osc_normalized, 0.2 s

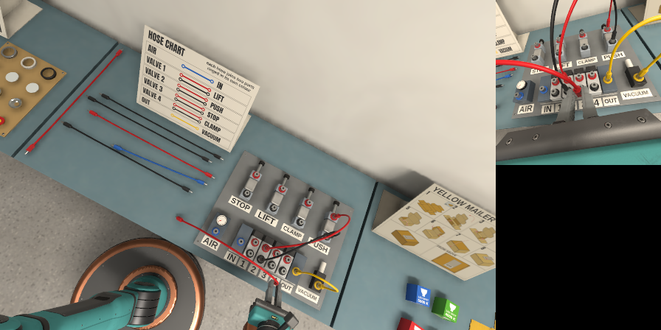R 438 -258 154, 72 27 -64, 34 -94 -1, 14. Base. Camera 369 -26 961, 33 9 -94, 68 -72 17

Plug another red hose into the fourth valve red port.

[0.121, -0.117, -0.025, 0.000, 0.000, 0.000, 1.00, 0.000, 0.000, 0.000]
